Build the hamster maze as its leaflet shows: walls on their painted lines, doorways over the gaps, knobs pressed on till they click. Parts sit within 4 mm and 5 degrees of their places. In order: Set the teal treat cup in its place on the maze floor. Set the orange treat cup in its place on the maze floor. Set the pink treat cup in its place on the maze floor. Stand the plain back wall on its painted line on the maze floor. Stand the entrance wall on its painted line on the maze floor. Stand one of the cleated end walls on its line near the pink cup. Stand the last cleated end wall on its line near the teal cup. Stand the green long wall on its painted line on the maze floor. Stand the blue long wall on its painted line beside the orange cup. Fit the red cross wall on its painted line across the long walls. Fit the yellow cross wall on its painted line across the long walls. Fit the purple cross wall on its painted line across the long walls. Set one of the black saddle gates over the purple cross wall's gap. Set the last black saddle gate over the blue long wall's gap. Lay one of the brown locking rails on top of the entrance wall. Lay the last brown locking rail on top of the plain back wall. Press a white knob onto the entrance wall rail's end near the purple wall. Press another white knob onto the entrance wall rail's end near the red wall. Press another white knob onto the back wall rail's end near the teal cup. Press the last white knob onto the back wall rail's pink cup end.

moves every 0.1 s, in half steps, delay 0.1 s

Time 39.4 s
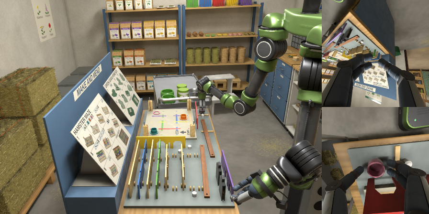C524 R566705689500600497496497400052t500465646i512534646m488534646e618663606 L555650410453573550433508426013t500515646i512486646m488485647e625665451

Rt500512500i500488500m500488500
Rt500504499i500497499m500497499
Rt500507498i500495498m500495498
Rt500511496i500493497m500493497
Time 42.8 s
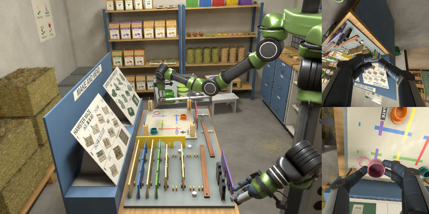C524 R494678674501600497523497403031t500476645i512524646m488524646e572634617 L555650410453573550433508426013t500515646i512486646m488485647e625665451

hold
hold
B503497500
B511488500
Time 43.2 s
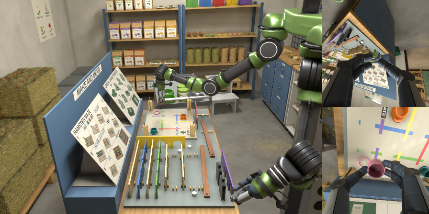C524 R493678674501600497523497403031t500476645i512524646m488524646e572634617 L555650410453573550433508426013t500515646i512486646m488485647e625665451

B520478500
B524473500
B521477500
hold
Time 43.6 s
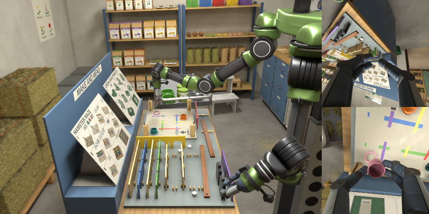C524 R485678683501600497523497403031t500476645i512524646m488524646e565633625 L547650419453573550433508426013t500515646i512486646m488485647e618665459

hold
hold
hold
hold
